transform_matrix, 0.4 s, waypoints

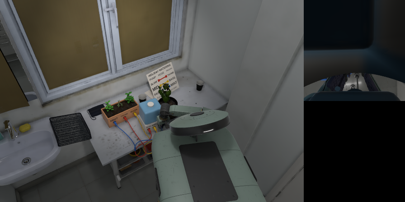R 640 48 59, 19 5 -98, 26 -97 0, 14. Base. Camera -438 283 1404, 71 -11 -70, -15 -99 0
matrix: 0.947 0.258 0.189 0.640 0.254 -0.966 0.048 0.048 0.195 0.003 -0.981 0.059; gripper: 0.014
base: 0.000 0.000 0.000

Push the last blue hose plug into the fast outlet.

matrix: 0.943 0.257 0.210 0.651 0.251 -0.966 0.055 0.051 0.217 0.000 -0.976 0.057; gripper: 0.000
